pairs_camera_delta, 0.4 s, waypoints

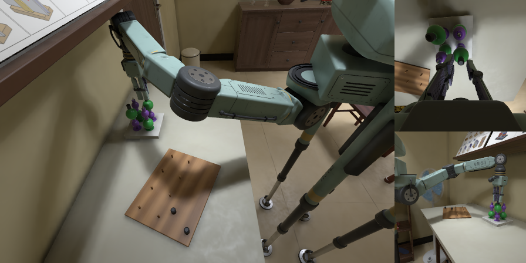R -213 -156 736, 4 69 72, 11 -72 68, 28. Base. Camera 583, -4 -69 -72

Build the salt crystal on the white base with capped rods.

position x=+19 y=+26 z=-60 rotation rx=+0.0 ry=-0.1 rz=+0.0 | base forward=+0 left=+0 turn_left=+0.0
